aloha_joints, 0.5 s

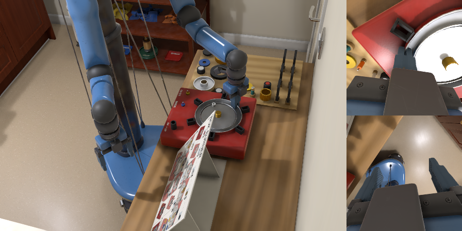R joints 40 11 103 0 -111 -20, 403 -487 146, 4 -3 -100, -34 -94 2, 94. L joints -22 30 64 0 -93 5, 574 19 81, 0 -1 -100, -28 -96 1, 2. Torso joints 838. Base. Camera 1166 -1031 1259, -46 52 -71, 80 60 -8
[-0.376, 0.515, 1.110, 0.006, -1.621, 0.090, 0.02, 0.699, 0.190, 1.804, -0.002, -1.942, -0.354, 1.00, 0.838, 0.000, 0.000, 0.000]

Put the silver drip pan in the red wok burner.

[-0.377, 0.517, 1.106, 0.005, -1.619, 0.090, 0.18, 0.699, 0.190, 1.804, -0.002, -1.942, -0.353, 1.00, 0.838, 0.000, 0.000, 0.000]
